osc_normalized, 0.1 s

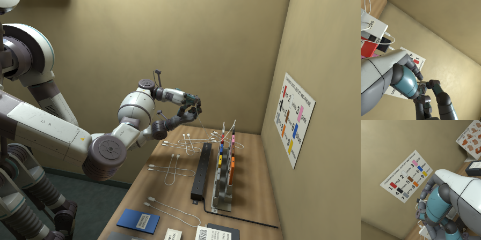R 791 153 369, 90 34 -27, 35 -94 1, 2, tips 24 41 133, 27 71 136, 9 56 79. L 784 160 347, 34 -37 86, -93 -24 26, 5, tips 22 -40 152, 24 -76 154, 9 -54 92. Base. Camera 611 -797 718, 9 89 -44, 100 -10 2

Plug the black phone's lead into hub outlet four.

[0.000, 0.000, 0.000, 0.000, 0.000, 0.000, 1.00, 0.000, 0.000, 0.000, 0.000, 0.000, 0.000, 0.000, 0.000, 0.000, 0.000, 0.000, 0.000, 0.000, 0.000, 0.000, 0.96, -0.001, 0.079, 0.027, -0.008, -0.078, 0.027, 0.000, -0.002, 0.027, 0.000, 0.000, 0.000]
